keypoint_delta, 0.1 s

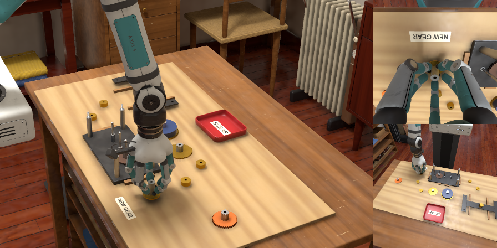R -75 936 1224, 0 100 0, 46 0 89, 31, tips 0 -24 147, 23 -7 147, 14 19 146, -14 19 147, -22 -8 147. Base. Camera 1748, 1 53 85, 100 -1 0

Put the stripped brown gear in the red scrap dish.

R500496500502501504498501496t500500500i501500500m500500500r500500500l500500500 B500500500
